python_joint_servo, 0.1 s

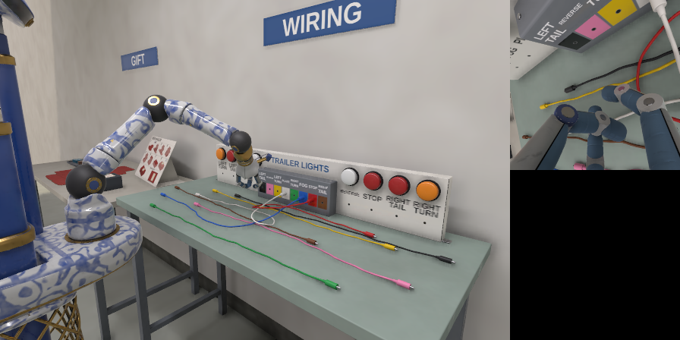R joints 1 46 -58 94 84 76 68, 588 -235 98, 58 30 -75, -67 -35 -66, 24, tips 0 26 112, 15 9 146, -15 9 146. Torso joints 500. Base. Camera -343 -999 426, 76 61 -22, 62 -78 -1
arm.servo_j([0.009, 0.801, -1.018, 1.637, 1.474, 1.327, 1.186])
arm.gripper.move(0.024)
arm.move_thumb(0.000, 0.026, 0.112)
arm.move_index(0.015, 0.009, 0.146)
arm.move_middle(-0.015, 0.009, 0.146)
torso.move(0.500)
base.move(0.000, 0.000, 0.000)

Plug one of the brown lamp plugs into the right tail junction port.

arm.servo_j([-0.075, 0.761, -1.006, 1.700, 1.437, 1.344, 1.116])
arm.move_thumb(0.000, 0.025, 0.111)
arm.move_index(0.015, 0.008, 0.146)
